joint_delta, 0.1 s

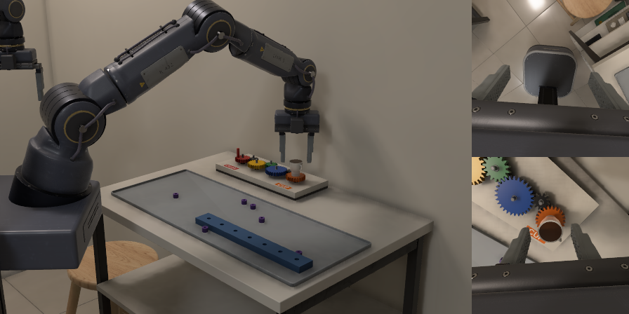R joints 61 43 7 57 -18 64 -44, 354 -693 91, 0 0 -100, -11 -99 0, 56. L joints -34 33 -6 91 -16 67 37, 445 27 242, 0 0 -100, 0 -100 0, 110. Torso joints 538. Base. Camera -1173 -498 615, 95 -2 -32, -3 -100 -1

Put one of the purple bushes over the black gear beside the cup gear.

R527449494561516485514500 B500500500
